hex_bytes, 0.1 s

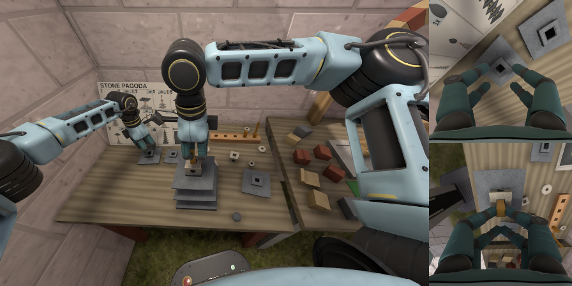R -46 307 248, 0 100 1, 6 -1 100, 8, tips 18 -11 131, 19 13 131, -19 6 128, -19 -5 128. L -302 476 416, 0 100 0, 77 0 -64, 36, tips 19 26 131, 19 -26 131, -19 -26 131, -19 26 131. Base. Camera 1253, 0 73 68, 100 0 0

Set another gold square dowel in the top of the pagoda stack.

800800800800800800FFF800800800800800800800800800800800800800800800800800800ACD800800800800800800800800800800800800800800800
